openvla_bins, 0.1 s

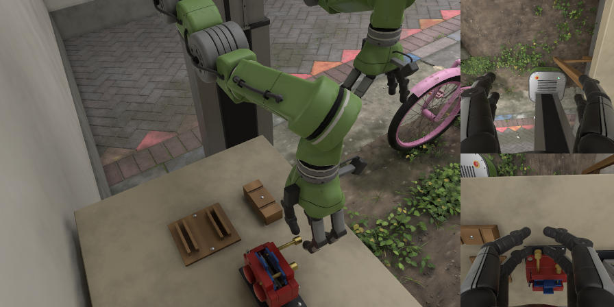R 139 136 624, 8 74 66, 44 57 -69, 18, tips 18 -17 146, 18 17 146, -18 17 146, -18 -17 146. L 310 -110 794, 11 73 67, -92 33 -21, 126, tips 18 74 147, 18 -74 147, -18 -74 147, -18 74 147. Base. Camera 613, -11 -73 -67

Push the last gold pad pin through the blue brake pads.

129 128 128 129 129 127 38 128 128 128 128 128 128 128 128 128 128 128 128 128 128 128 128 128 128 255 128 128 128 128 128 128 128 128 128 128 128 128 128 128 128
